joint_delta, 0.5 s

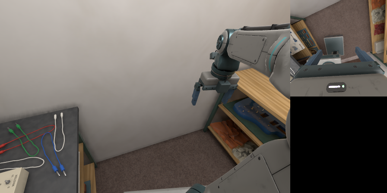R joints -32 -9 -48 113 -7 73 -14, 382 -127 298, 0 0 -100, 0 -100 0, 110. Torso joints 517. Base. Head -4 42. Camera 7 145 676, 74 -5 -67, -7 -100 0

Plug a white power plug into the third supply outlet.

R500501500500500500500500 B504500520
